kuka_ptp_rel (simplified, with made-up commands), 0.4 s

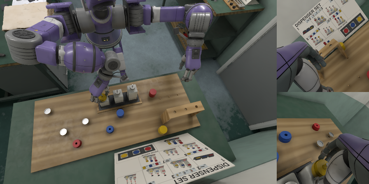R joints 149 20 -112 115 89 -101 147, 467 -83 110, 0 0 -100, 52 -85 0, 40, tips 15 19 125, 25 74 126, 6 75 126, -10 42 56. L joints 143 78 -82 112 90 -81 25, 488 322 239, 0 0 -100, -98 18 0, 50, tips 15 -14 124, 23 -80 126, 7 -80 125, -10 -40 66. Torso joints 345. Base. Camera 767 -14 766, -39 17 -90, 26 96 7

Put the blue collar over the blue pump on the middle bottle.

R: PTP_REL {A1 1.60, A2 13.81, A3 -0.94, A4 13.62, A5 -18.11, A6 17.68, A7 -34.89}
R: GRIP(46.7)
R: SET_thumb({thumb_x 0.0, thumb_y -1.3, thumb_z 0.1})
R: SET_index({index_x -1.0, index_y 2.2, index_z 0.1})
R: SET_middle({middle_x 0.0, middle_y 1.7, middle_z 0.0})
R: SET_ring({ring_x 0.0, ring_y -1.2, ring_z 7.9})
L: PTP_REL {A1 -0.07, A2 -0.01, A3 -0.05, A4 -0.08, A5 -0.02, A6 0.08, A7 -0.06}
